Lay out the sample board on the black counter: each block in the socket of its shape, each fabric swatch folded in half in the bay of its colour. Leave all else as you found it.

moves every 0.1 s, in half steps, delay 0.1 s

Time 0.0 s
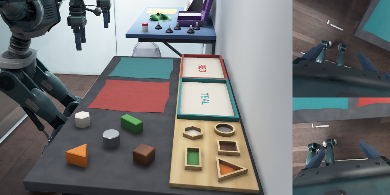C525 R429589571501600500503500400110e367531527 L449584646500600500503500400110e431540718

hold
B501499500
B502497499
B504494498
B507490498
B510486497
B512483496
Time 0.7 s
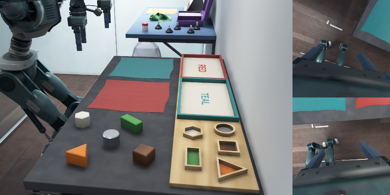C525 R430589568501600500503500400110e369531525 L450583644500600500503500400110e433540715

B513481495
B515478495
B517476494
B519473493
B520471493
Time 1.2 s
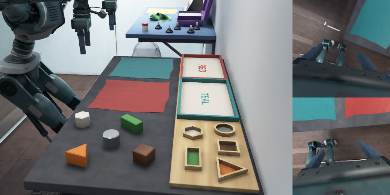C525 R436589557501600500501500400110e374531513 L457583632500600500501500400110e442540702

B522468492
B523467492
B524465492
B525464491
B526463491
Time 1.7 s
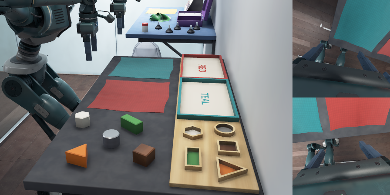C525 R446589535501600500498500400110e383531495 L470584610500600500498500400110e456540682

B526462491
B527461491
B527461490
B527461490
B526462491
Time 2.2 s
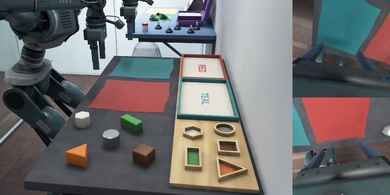C525 R457589511501600500494500400110e392531473 L483584584500600500495500400110e472540657

B526462491
B526463491
B525464491
B524466491
B522468492
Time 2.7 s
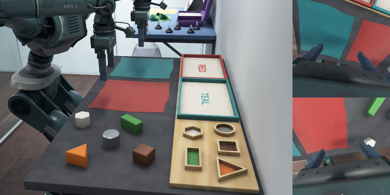C525 R467589487501600500491500400110e400531451 L496584559500600500491500400110e487540632

B521470493
B520471493
B518473493
B516476494
B515480495
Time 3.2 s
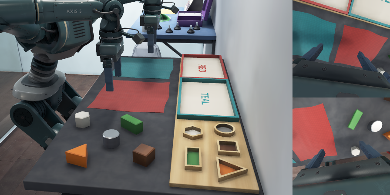C525 R474589467501600500488500401110e406531433 L505584538500600501488500401110e498540612

B513482496
B510485497
B508488497
B506492498
B504495499
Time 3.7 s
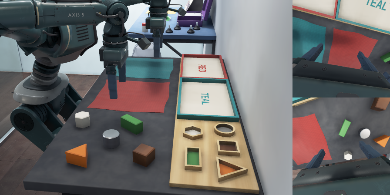C525 R477589456501600500486500401110e409531423 L509584526500600501487501401110e504540600

hold
hold
hold
hold
hold
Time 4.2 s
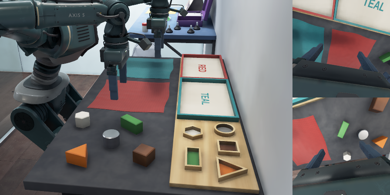C525 R478589454501600500486500401110e410531422 L510583525500600500486500401110e505540599

R499496484496500502460
R499488464490498504500
R496478434482496507500
R491468410474496509500
R483458399474496511500
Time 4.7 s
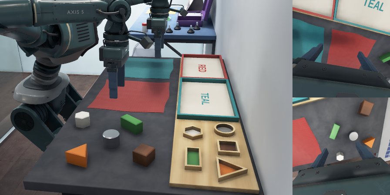C525 R477585443497599490488490401083e409529422 L510584525500600500486500401110e505540599

R477450401476494513500
R469442407482492511500e467466519
R463438415488490506500e453450530
R456438426496482500500e441474524
R452444440504476496500e435492520
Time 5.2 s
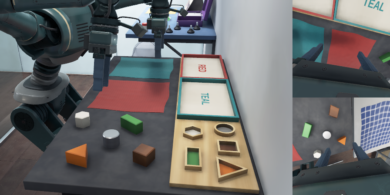C525 R469570418491596474497473404070e401523426 L510583525500600500486500401110e505540599

R449458456510472492500e429498522
R447472470512468490500e425512519
R445494480514468486500e423532517
R443514484517470485500
R446532490519474483500
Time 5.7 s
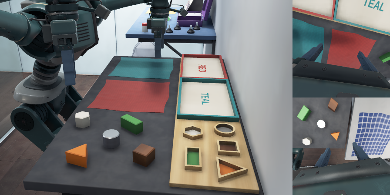C525 R456563409505598482520482404070e381525431 L510584525500600500486500401110e505540599

R456546495521476481500
R472558497523476481500
R488568496523476483500
R506576496521474483500
R520582497519474485500
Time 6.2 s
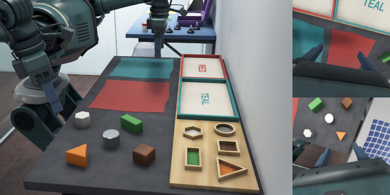C525 R446576407525597505540495409070e366537436 L510583525500600500486500401110e505540599

R526586495514474486500
R528584495510476490505
R520564499506484494500
R510540500502492496500
R504520500
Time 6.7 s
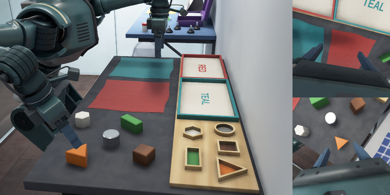C525 R453599406533591524560500420075e370546431 L510584525500600500486500401110e505540599

R500506498500500500500
R500500498
hold
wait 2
R504504502
R508510504
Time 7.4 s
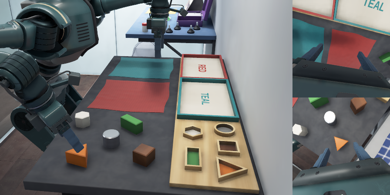C525 R453600406533591524560499420075e370546431 L510584525500600500486500401110e505540599

R514522508
R520530511
R520534509
R514534506
R506532504
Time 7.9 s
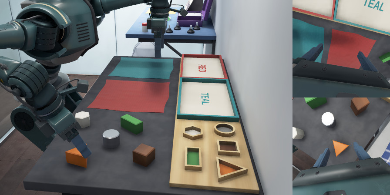C525 R457607408533591524560500420075e373547429 L510584525500600500486500401110e505540599

R502526502500500500460
R502516500500502500460
R500510500500502500460
R500506500500500500460
R500502500500500500460
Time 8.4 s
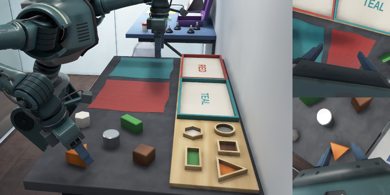C525 R458613408533591524560500420062e374547428 L510584525500600500486500401110e505540599

R500500500500500500460
R500500500500500500490
R500500500500500500490
R500500500500500500490
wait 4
R500490500
R500476500
R508458498500504500500
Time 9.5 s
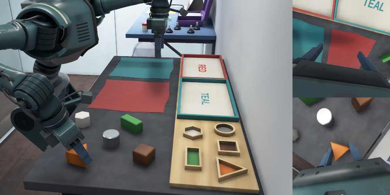C525 R458612409533591524560500420050e374547428 L510584525500600500486500401110e505540599

R520446497500508500500
R542446493500518500500
R562454490500526500500
R576468489500532500500
R582480487500536500500
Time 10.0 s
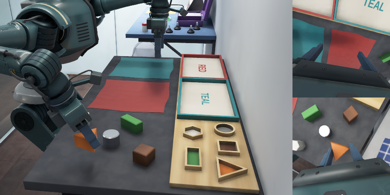C525 R467599407536591520549500413050e378547426 L510583525500600500486500401110e505540599

R584490487500536500500
R584496487498536500500
R584500487498538498500
R584502487500538498500
R583500485500536500500
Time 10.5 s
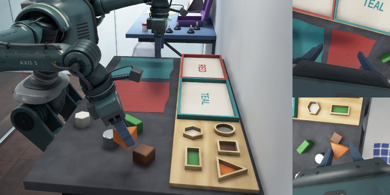C525 R487596404540591508520500402050e395551419 L510584525500600500486500401110e505540599

R582500487500536500500
R582500487498538498500
R582498487498538500500
R582498487498536500500
R582500487498536500500e590514513
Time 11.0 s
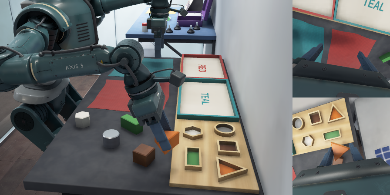C525 R512597399540591493481501402050e418560417 L510583525500600500486500401110e505540599

R580500487498536500500
R581498485498536498500
R576504487500536498500
R568508488500532500500
R552508492498524500500
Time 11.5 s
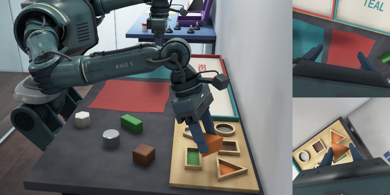C525 R535597395535591480449501414050e444563423 L510584525500600500486500401110e505540599

R532506493498514498500
R514504494498506498500
R504500498500502500500
hold
hold
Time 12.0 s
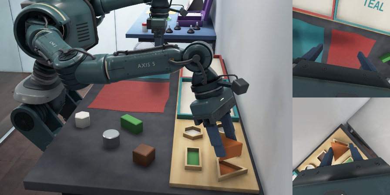C525 R543599394532591475438501421050e454563428 L510584525500600500486500401110e505540599

R498500500
hold
hold
hold
R502504498
R504510496
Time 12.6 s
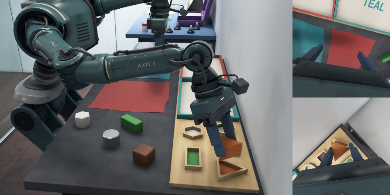C525 R543599394532591475439501421050e454563428 L510584525500600500486500401110e505540599

R504520496
R504528496
R504530496
R502528498
R500522500
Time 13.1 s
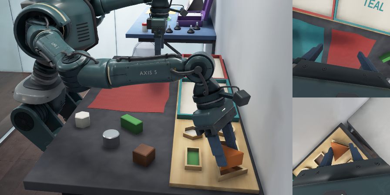C525 R544605393532591475439501421050e455565429 L510584525500600500486500401110e505540599

R500518500
R500516500
R498516500
R498510500502500500500
R498506500
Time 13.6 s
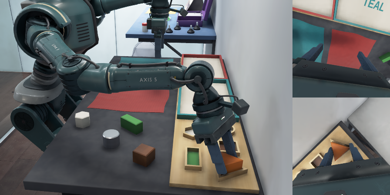C525 R544610393533591476439501421050e455567429 L510584525500600500486500401110e505540599

hold
hold
R498504500500500502513
hold
R500502500500500500500
hold
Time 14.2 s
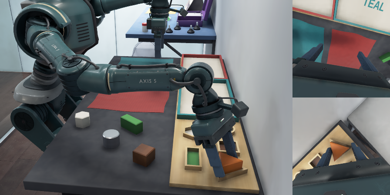C525 R544611392532592476438501421062e455568429 L510584525500600500486500401110e505540599

hold
hold
R500490500
R500476500
R498458500
R492448502500500500503
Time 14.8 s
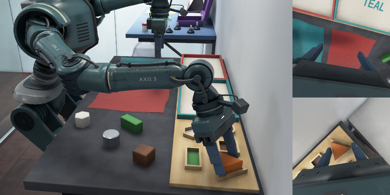C525 R544608393533591476438501421063e455567429 L510584525500600500486500401110e505540599

R472454509
R449468518500498500500
R427486528e415492457
R413500533500496500500
R405506535
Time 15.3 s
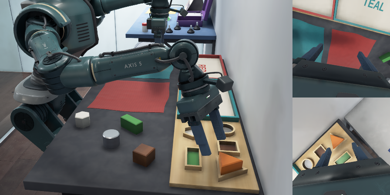C525 R533598396533591476439501421066e443564422 L510584525500600500486500401110e505541599

R403508537502496500500
R401508537
R403506537502496500500
R407506535502496500500
R417506531502496502500
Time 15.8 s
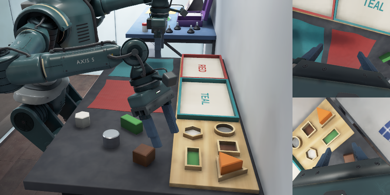C525 R510599405534591476441501419066e414559417 L510583525500600500486500401110e505541599

R439506524
R461504515502498500500
R482504505
R494502502
hold
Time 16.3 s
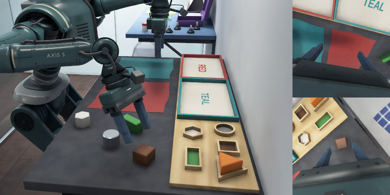C525 R493600412535591478444501417066e399553418 L510583525500600500486500401110e505541599

hold
R504504498
R508512496
R512522492500498502500
R514530488
